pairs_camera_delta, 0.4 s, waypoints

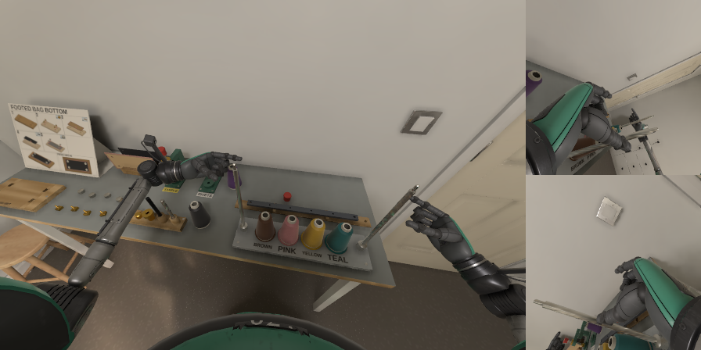R 391 93 462, -83 -48 27, 52 -54 66, 62, tips 15 -5 124, 15 102 125, 6 43 74, -10 40 66, -21 39 60. L -101 -22 498, 88 25 -40, -47 52 -71, 67, tips 15 9 124, 15 -102 125, 6 -44 74, -10 -40 66, -21 -39 60. Base. Head 4 44. Camera 595, 0 -71 -71

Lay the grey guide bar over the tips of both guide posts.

R: position x=+4 y=+4 z=+48 rotation rx=-5.3 ry=+7.4 rz=-13.9 grip=-27 thumb thumb_x=+0 thumb_y=+16 thumb_z=+0 index index_x=+0 index_y=-22 index_z=+0 middle middle_x=+0 middle_y=+0 middle_z=+0 ring ring_x=+0 ring_y=+0 ring_z=+0 little little_x=+0 little_y=+0 little_z=+0 | L: position x=+6 y=+12 z=+57 rotation rx=+8.7 ry=-11.0 rz=+10.0 grip=-28 thumb thumb_x=+0 thumb_y=-20 thumb_z=+1 index index_x=+0 index_y=+21 index_z=+0 middle middle_x=+0 middle_y=+1 middle_z=+0 ring ring_x=+0 ring_y=+0 ring_z=+0 little little_x=+1 little_y=+0 little_z=+0 | base forward=+0 left=+0 turn_left=+0.0
